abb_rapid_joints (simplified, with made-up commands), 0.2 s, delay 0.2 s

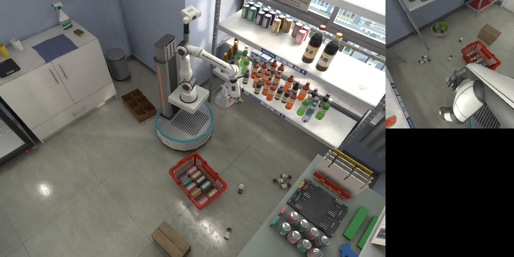R joints -11 -12 120 -21 62 79, 530 121 793, 20 60 -77, 29 -79 -54, 64, tips 21 24 177, 34 110 178, 9 109 178, -14 57 94, -30 56 85. Torso joints 201. Base. Camera 971 -1351 2333, -32 50 -81, 84 54 1
MoveAbsJ [-10.7,-12.5,119.7,-20.8,62.5,79.0], v10, fine, tool0;
g_MoveTo 64.4;
Set_thumb [21.3,23.8,176.6];
Set_index [33.8,109.5,177.7];
Set_middle [9.0,109.5,177.9];
Set_ring [-13.9,57.1,93.6];
Set_little [-30.3,55.7,85.0];
Set_torso [200.7];
Set_base [0.0,0.0,0.0];

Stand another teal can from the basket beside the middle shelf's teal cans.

g_MoveTo 64.2;
Set_thumb [21.5,24.1,176.6];
Set_middle [9.0,109.0,177.9];
Set_ring [-13.9,57.2,93.4];
Set_little [-29.9,55.8,85.1];
Set_base [23.4,20.3,-4.1];
